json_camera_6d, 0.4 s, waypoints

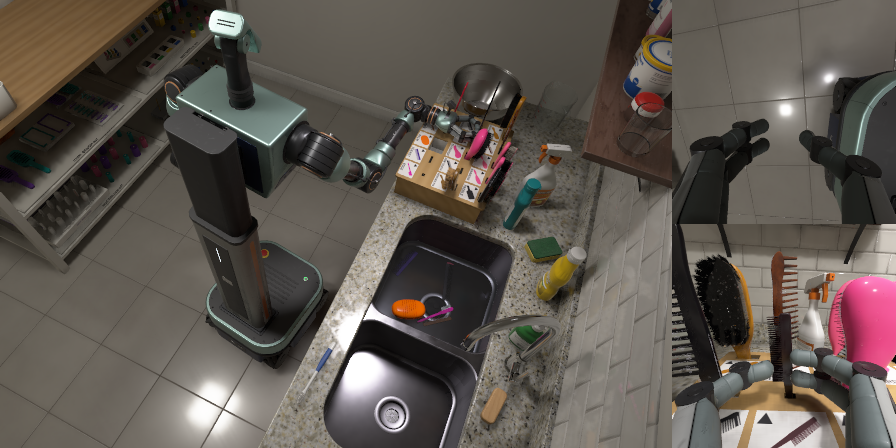R 483 -310 1601, 90 39 -22, -44 68 -58, 16, tips 0 -19 131, 12 14 131, -12 14 131. L -537 -34 2162, -11 43 90, 82 55 -17, 32, tips 0 25 145, 12 -24 147, -12 -23 146. Base. Camera 2193, 4 -55 -84
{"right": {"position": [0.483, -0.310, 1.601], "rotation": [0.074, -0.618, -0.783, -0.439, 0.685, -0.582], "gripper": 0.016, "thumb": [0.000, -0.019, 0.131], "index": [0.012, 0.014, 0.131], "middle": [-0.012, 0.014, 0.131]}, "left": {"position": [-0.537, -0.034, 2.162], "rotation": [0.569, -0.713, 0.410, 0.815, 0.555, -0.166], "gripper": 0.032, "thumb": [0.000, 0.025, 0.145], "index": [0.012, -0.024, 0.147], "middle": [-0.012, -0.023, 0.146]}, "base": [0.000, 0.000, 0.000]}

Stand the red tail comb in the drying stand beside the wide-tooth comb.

{"right": {"position": [0.483, -0.310, 1.601], "rotation": [0.073, -0.617, -0.784, -0.439, 0.686, -0.581], "gripper": 0.029, "thumb": [0.000, -0.026, 0.131], "index": [0.012, 0.024, 0.131], "middle": [-0.012, 0.023, 0.131]}, "left": {"position": [-0.537, -0.034, 2.162], "rotation": [0.569, -0.714, 0.408, 0.816, 0.554, -0.168], "gripper": 0.032, "thumb": [0.000, 0.025, 0.145], "index": [0.012, -0.024, 0.147], "middle": [-0.012, -0.024, 0.146]}, "base": [0.000, 0.000, 0.000]}
